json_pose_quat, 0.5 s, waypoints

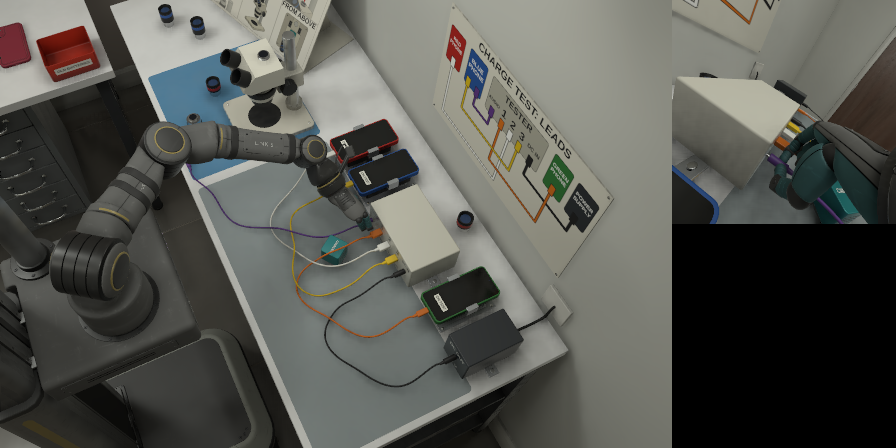R 592 27 39, 31 -19 -93, 3 -98 21, 0, tips 14 31 90, 15 46 93, 6 38 53. Base. Camera 219 -595 1300, 22 45 -87, 90 -43 0
{"arm": {"position": [0.592, 0.027, 0.039], "rotation": [0.102, 0.982, 0.031, 0.155], "gripper": 0.000, "thumb": [0.014, 0.031, 0.090], "index": [0.015, 0.046, 0.093], "middle": [0.006, 0.038, 0.053]}, "base": [0.000, 0.000, 0.000]}

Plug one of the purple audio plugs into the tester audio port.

{"arm": {"position": [0.601, 0.027, 0.039], "rotation": [0.102, 0.982, 0.032, 0.155], "thumb": [0.020, 0.057, 0.067], "index": [0.023, 0.020, 0.067]}}
